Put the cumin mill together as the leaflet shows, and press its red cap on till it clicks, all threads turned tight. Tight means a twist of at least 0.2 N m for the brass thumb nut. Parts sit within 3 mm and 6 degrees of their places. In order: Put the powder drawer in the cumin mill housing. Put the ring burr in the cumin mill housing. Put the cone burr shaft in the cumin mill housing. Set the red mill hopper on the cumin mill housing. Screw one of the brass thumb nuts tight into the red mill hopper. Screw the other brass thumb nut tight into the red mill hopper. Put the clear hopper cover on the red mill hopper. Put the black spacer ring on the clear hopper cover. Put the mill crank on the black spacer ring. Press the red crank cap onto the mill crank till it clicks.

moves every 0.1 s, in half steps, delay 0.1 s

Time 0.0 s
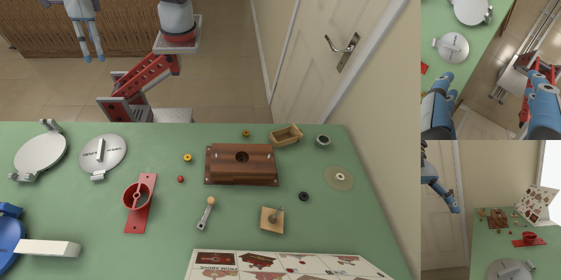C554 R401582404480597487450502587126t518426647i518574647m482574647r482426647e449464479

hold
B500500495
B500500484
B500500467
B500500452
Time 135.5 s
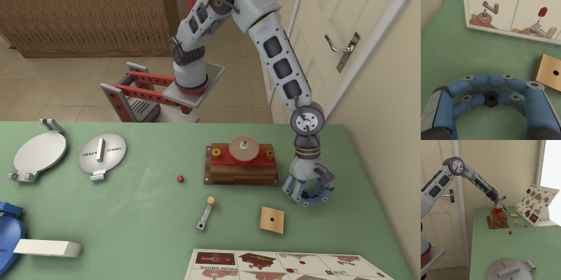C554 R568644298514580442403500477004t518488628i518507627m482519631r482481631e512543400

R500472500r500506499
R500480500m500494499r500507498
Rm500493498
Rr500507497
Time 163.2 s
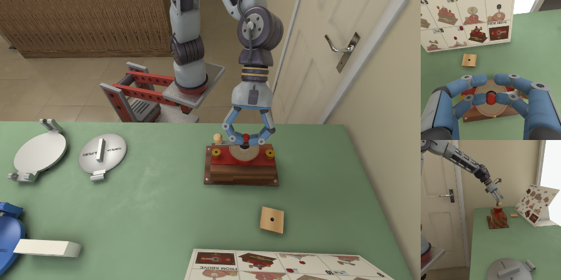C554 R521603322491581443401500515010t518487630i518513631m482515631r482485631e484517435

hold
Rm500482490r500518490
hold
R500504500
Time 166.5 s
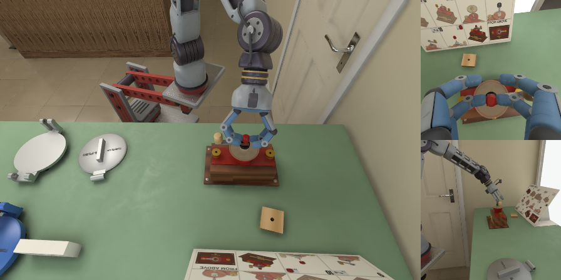C554 R520605321491581443401500515032t518475631i518524631m482516626r482484626e485517434

Rm500499498r500501498
Rt500500499m500501500r500499501
Rm500503502r500497502
Rm500504503r500496503
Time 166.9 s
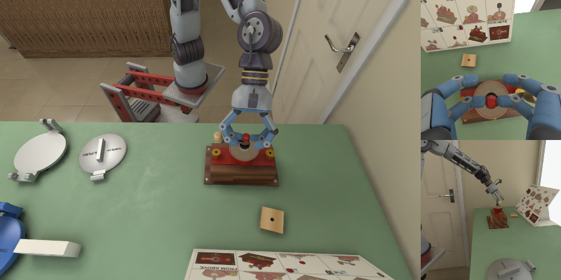C554 R520605321491581442401500515037t518473631i518526631m482517624r482483625e485517434

Rm500507505r500493505
Rm500507505r500493505
Rr500494503
hold
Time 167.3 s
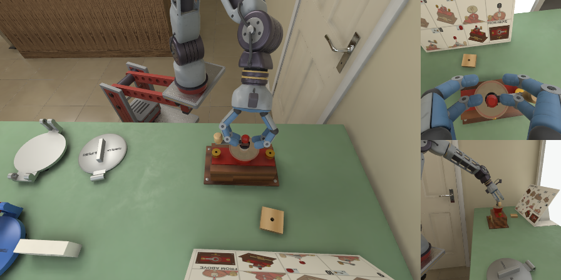C554 R521604321491581443401500515037t518474630i518526631m482524630r482476630e485517434

Rm500502500
Rm500501500
hold
R500498500t500499500i500501500m500501500r500499500
R501486504t500497500i500504500m500504500r500496500
R501470510
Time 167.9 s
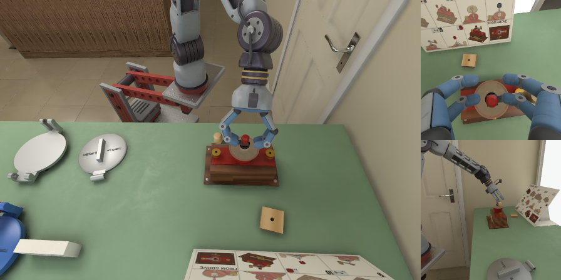C554 R521604321491581443401500515038t518473630i518527631m482527630r482473630e484517435

R502458514
R503450516t500499500
R503438519
R503428521
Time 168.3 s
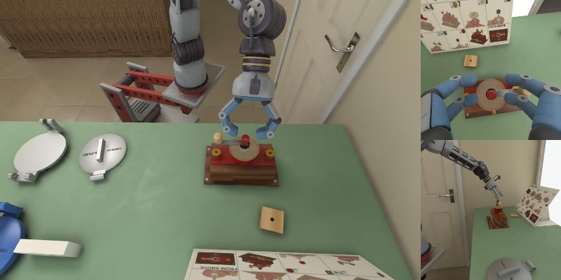C554 R521595324491581442401500515044t518470630i518530631m482530630r482470630e482515440

R504426523
R504432523
R503448516
R501466510
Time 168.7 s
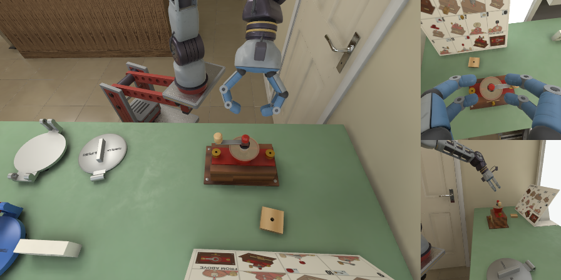C554 R522580329491581442401500515044t518470630i518530631m482530630r482470630e479514446

R502482506
R501490504
hold
R500498500
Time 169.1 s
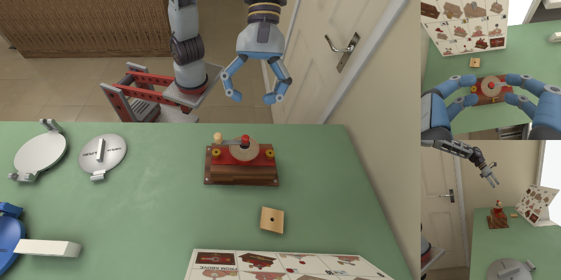C554 R522576330491581443401500515044t518470630i518530631m482530630r482470630e479513447

hold
R500498500
hold
hold
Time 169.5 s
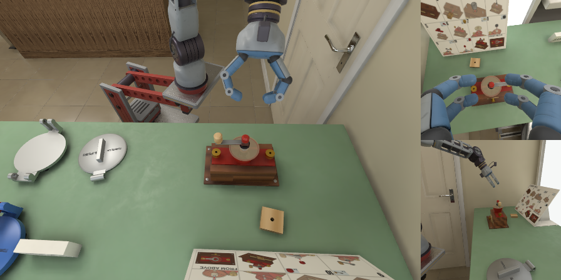C554 R522576330491581443401500515044t518470630i518530631m482530630r482470630e479513447

hold
hold
hold
hold
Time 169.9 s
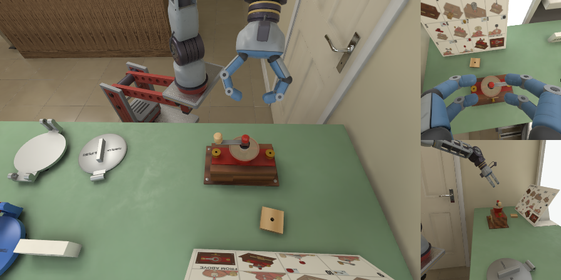C554 R522576330491581443401500515044t518470630i518530631m482530630r482470630e479513447

hold
hold
hold
